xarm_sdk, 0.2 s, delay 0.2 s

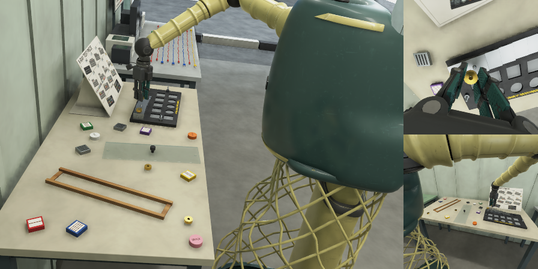R 751 -394 113, 0 1 -100, -43 -90 -1, 25. Base. Camera 233 1157 835, 12 -87 -48, -97 -20 13
arm.set_servo_cartesian([750.9, -393.7, 112.6, -179.7, 0.5, -25.6])
arm.set_gripper_position(189)
base.move(0.0, 0.0, 0.0)

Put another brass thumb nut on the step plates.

arm.set_servo_cartesian([753.8, -404.0, 99.8, -179.8, 0.1, -23.1])
arm.set_gripper_position(94)
